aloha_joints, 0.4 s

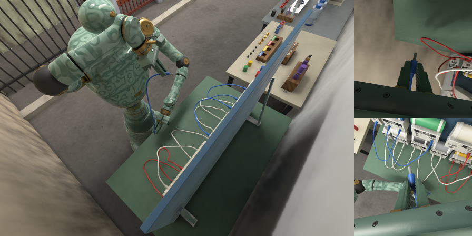R joints 135 20 -92 97 140 -93 73, 424 9 1364, 36 26 -89, 57 -82 -1, 12. L joints 47 25 -91 92 118 -7 108, 371 -98 904, 15 -93 -34, 99 16 1, 13. Torso joints 416. Base. Camera 822 -336 1859, -36 36 -86, 77 64 -6
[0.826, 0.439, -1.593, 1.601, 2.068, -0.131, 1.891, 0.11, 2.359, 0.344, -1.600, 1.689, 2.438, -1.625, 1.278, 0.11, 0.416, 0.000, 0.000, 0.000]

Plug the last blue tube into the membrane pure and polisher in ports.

[0.864, 0.449, -1.608, 1.601, 2.087, -0.175, 1.915, 0.00, 2.349, 0.349, -1.616, 1.697, 2.425, -1.619, 1.292, 0.00, 0.416, 0.000, 0.000, 0.000]
